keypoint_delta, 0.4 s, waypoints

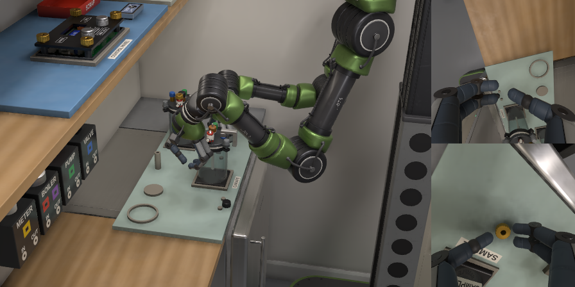R 23 1084 1949, 8 99 -13, 50 -15 -85, 28, tips 0 -23 130, 12 22 131, -12 22 130. L -66 870 1440, 0 100 0, -86 -1 52, 13, tips 0 16 129, 12 -15 131, -12 -15 130. Base. Camera 1117, 0 49 87, 100 0 0

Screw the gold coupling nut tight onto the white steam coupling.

R500514500497501504502500496t500500500i500500500m500500500 L500500500496500502504500498t500500500i500500500m500500500 B500500500
